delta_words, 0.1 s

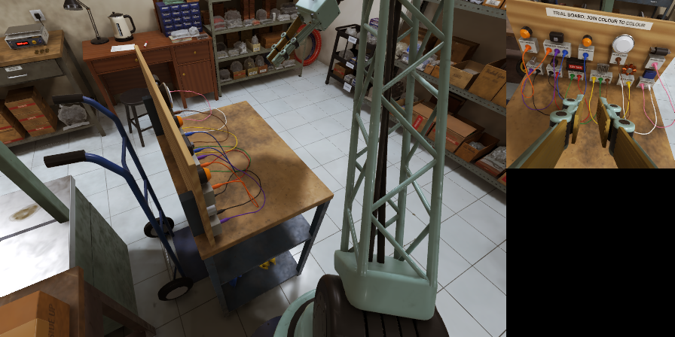R 83 343 877, -67 66 -35, -46 0 89, 24. Camera 1585, 0 73 69, 100 0 0

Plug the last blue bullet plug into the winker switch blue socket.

done
